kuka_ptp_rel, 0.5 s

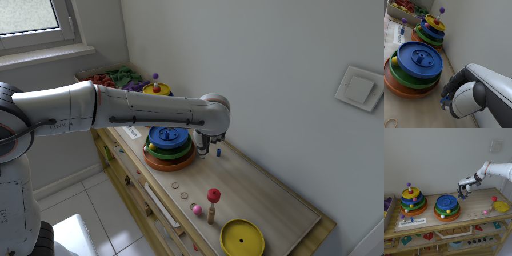R joints 10 8 102 22 63 -93, 621 30 97, 1 0 -100, 69 73 1, 5, tips 22 54 176, 34 79 178, 9 81 178, -14 59 80, -31 59 72. Torso joints 348. Base. Camera 215 -412 663, 49 62 -61, 79 -61 2

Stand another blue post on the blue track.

PTP_REL {A1 -7.52, A2 -6.01, A3 -2.77, A4 -6.67, A5 3.05, A6 12.78}
GRIP(0.0)
SET_thumb({thumb_x 1.4, thumb_y 4.9, thumb_z -1.6})
SET_index({index_x -0.8, index_y -2.3, index_z -1.0})
SET_middle({middle_x -0.7, middle_y -1.8, middle_z -0.1})
